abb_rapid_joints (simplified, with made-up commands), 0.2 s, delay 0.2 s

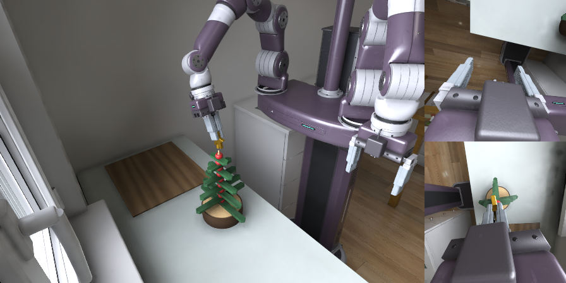R joints -8 6 41 84 29 51 -105, 435 -50 1111, -2 37 -93, 100 8 1, 9. L joints 35 -10 33 116 0 41 -35, 282 347 1116, 0 0 -100, 0 -100 0, 94. Torso joints 807. Base. Camera 842 544 1529, -47 -71 -52, -81 58 -6
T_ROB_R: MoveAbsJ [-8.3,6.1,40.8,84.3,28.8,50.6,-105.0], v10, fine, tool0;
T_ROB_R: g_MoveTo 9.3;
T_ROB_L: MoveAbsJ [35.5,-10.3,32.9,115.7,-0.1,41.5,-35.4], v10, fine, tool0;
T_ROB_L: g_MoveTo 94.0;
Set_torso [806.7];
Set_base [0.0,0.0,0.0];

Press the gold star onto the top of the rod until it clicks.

T_ROB_R: MoveAbsJ [-8.2,6.7,41.5,84.3,29.3,49.5,-105.8], v30, fine, tool0;
T_ROB_R: g_MoveTo 0.0;
Set_base [0.1,0.2,0.0];
